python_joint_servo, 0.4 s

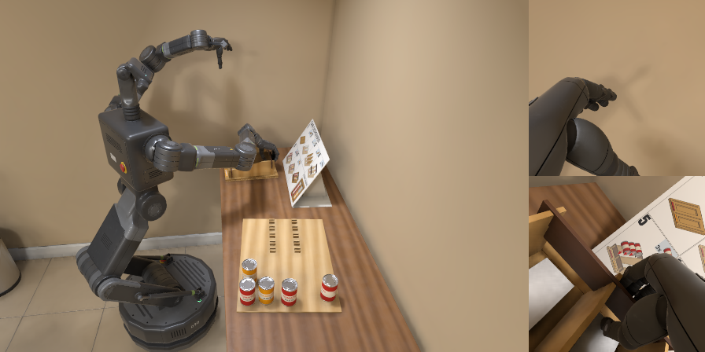R joints 74 13 -83 64 29 -76 77, 652 -98 852, 7 -12 -99, 94 -33 11, 24, tips 16 27 124, 21 67 125, 4 66 125, -13 67 121, -28 68 109. L joints 129 18 -83 83 54 -105 74, 548 110 1367, 45 21 -87, -79 -36 -50, 96, tips 15 12 123, 21 -106 124, 4 -106 125, -13 -107 122, -28 -104 102. Torso joints 294. Base. Camera -477 -1281 1843, 56 61 -56, 74 -68 1
right.servo_j([1.286, 0.227, -1.454, 1.121, 0.511, -1.328, 1.336])
right.gripper.move(0.024)
right.move_thumb(0.016, 0.027, 0.124)
right.move_index(0.021, 0.067, 0.125)
right.move_middle(0.004, 0.066, 0.125)
right.move_ring(-0.013, 0.067, 0.121)
right.move_little(-0.028, 0.068, 0.109)
left.servo_j([2.258, 0.321, -1.450, 1.447, 0.944, -1.835, 1.283])
left.gripper.move(0.096)
left.move_thumb(0.015, 0.012, 0.123)
left.move_index(0.021, -0.106, 0.124)
left.move_middle(0.004, -0.106, 0.125)
left.move_ring(-0.013, -0.107, 0.122)
left.move_little(-0.028, -0.104, 0.102)
torso.move(0.294)
base.move(0.000, 0.000, 0.000)

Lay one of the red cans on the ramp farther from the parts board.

right.servo_j([1.366, 0.251, -1.434, 1.192, 0.574, -1.412, 1.307])
right.move_thumb(0.015, 0.027, 0.124)
left.servo_j([2.256, 0.322, -1.450, 1.450, 0.943, -1.835, 1.286])
torso.move(0.295)
